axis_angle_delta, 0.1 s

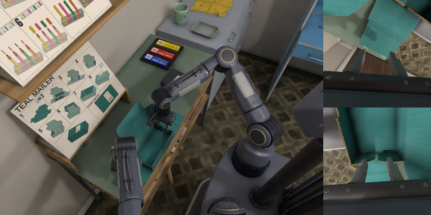R 477 -94 921, 1 0 -100, 100 -2 1, 41. L 481 203 949, 3 20 -98, -91 -39 -11, 50. Base. Camera 167 392 1928, 30 -47 -83, -87 -49 -4

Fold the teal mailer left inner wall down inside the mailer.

right position: 0.0 -0.1 -1.2; rotation: -0.12 0.98 0.13 0.7; gripper: 4.3
left position: 0.2 1.1 -0.4; rotation: -0.59 -0.33 0.74 9.5; gripper: 4.3
base: 0.0 0.0 0.0
